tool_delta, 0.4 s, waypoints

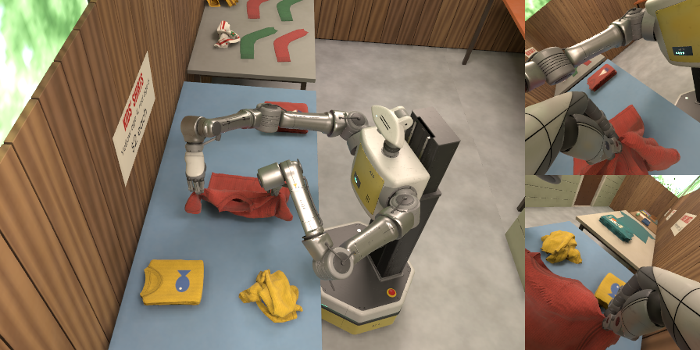R -173 1343 1136, 0 100 1, 3 0 -100, 0, tips 18 49 134, 21 62 135, 9 60 136, -11 55 132. L 106 1341 1119, 1 100 0, -14 0 -99, 0, tips 19 -51 133, 19 -65 134, 6 -46 130, -11 -56 131. Base. Camera 1590, 3 74 67, 100 -4 0

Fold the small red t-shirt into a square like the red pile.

R499500457500500500500t506543472i499477489m497482491r500500500 L500500457500500500501t506460474i502524490m500502499r500500500
